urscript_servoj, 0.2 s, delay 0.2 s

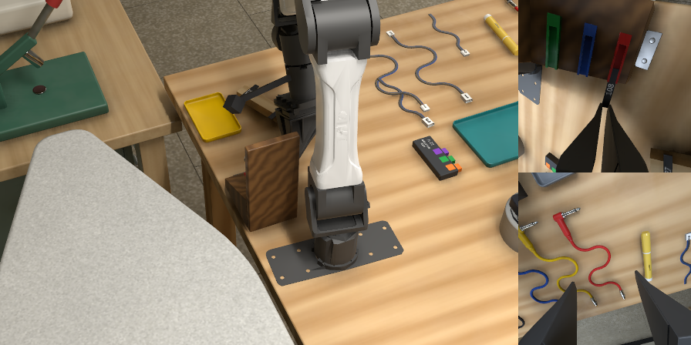R joints 0 18 82 73 88 4, 397 -294 123, 11 3 -99, 7 100 4, 75. L joints 7 11 119 76 84 -77, 244 303 37, -43 -4 -90, 89 11 -44, 8. Camera -622 627 946, 67 -21 -72, -31 -95 -1
servoj([-0.0067, 0.3177, 1.4349, 1.2798, 1.5399, 0.0671]) # right
rq_move(0) # right
servoj([0.1285, 0.1840, 2.0697, 1.3288, 1.4737, -1.3483]) # left
rq_move(229) # left

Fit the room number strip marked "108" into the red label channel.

servoj([0.0672, 0.1809, 2.0748, 1.3368, 1.4915, -1.4068]) # left
rq_move(245) # left
